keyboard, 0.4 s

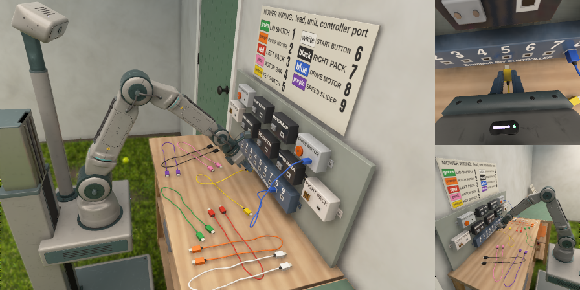R 182 657 1013, 64 75 19, 29 0 -96, 17. Base. Camera 1562, 4 48 88, 100 -7 0

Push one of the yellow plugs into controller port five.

> d5 r3 w1 x17
